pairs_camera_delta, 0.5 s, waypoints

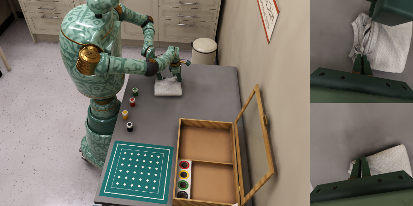R 160 -153 1849, 26 70 67, -12 71 -69, 5. L 33 -165 1869, 36 70 62, -12 69 -71, 4. Base. Camera 1261, -1 -69 -72

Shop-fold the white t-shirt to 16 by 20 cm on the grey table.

R: position x=-1 y=-4 z=-7 rotation rx=+0.0 ry=+0.0 rz=-0.1 grip=-5 | L: position x=-1 y=-2 z=-8 rotation rx=+0.0 ry=+0.1 rz=-0.1 grip=-2 | base forward=+0 left=+0 turn_left=+0.0
